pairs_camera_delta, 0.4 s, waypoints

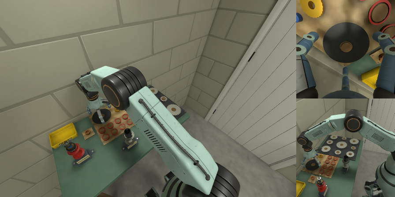R -312 99 751, 0 70 71, -56 59 -58, 130, tips 0 -73 147, 63 36 146, -63 36 146. Base. Camera 645, 0 -70 -71

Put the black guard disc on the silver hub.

position x=-2 y=+14 z=+14 rotation rx=+0.2 ry=-0.2 rz=+0.1 grip=-1 thumb thumb_x=+0 thumb_y=+0 thumb_z=+0 index index_x=+0 index_y=+0 index_z=+0 middle middle_x=+0 middle_y=+0 middle_z=+0
